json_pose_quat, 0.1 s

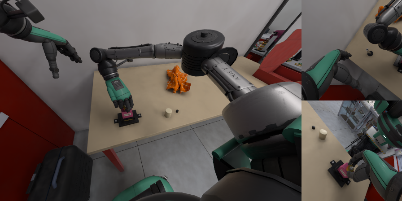R 451 -88 101, 0 0 -100, -97 -23 0, 17, tips 15 31 124, 23 63 125, 7 64 125, -10 40 60, -21 40 55. L 585 76 257, 0 0 -100, -82 57 0, 96, tips 15 12 123, 21 -106 124, 4 -106 125, -13 -107 122, -28 -104 102. Camera 138 -37 460, 60 -34 -72, -44 -90 6
{"right": {"position": [0.451, -0.088, 0.101], "rotation": [0.001, -0.784, 0.620, -0.001], "gripper": 0.017, "thumb": [0.015, 0.031, 0.124], "index": [0.023, 0.063, 0.125], "middle": [0.007, 0.064, 0.125], "ring": [-0.010, 0.040, 0.060], "little": [-0.021, 0.040, 0.055]}, "left": {"position": [0.585, 0.076, 0.257], "rotation": [0.002, -0.462, 0.887, 0.001], "gripper": 0.096, "thumb": [0.015, 0.012, 0.123], "index": [0.021, -0.106, 0.124], "middle": [0.004, -0.106, 0.125], "ring": [-0.013, -0.107, 0.122], "little": [-0.028, -0.104, 0.102]}}

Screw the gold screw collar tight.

{"right": {"position": [0.450, -0.089, 0.101], "rotation": [0.001, -0.620, 0.784, -0.001], "gripper": 0.002, "thumb": [0.018, 0.060, 0.112], "index": [0.021, 0.049, 0.120], "middle": [0.006, 0.049, 0.119], "ring": [-0.010, 0.041, 0.058], "little": [-0.020, 0.041, 0.053]}, "left": {"rotation": [0.002, -0.463, 0.887, 0.002]}}
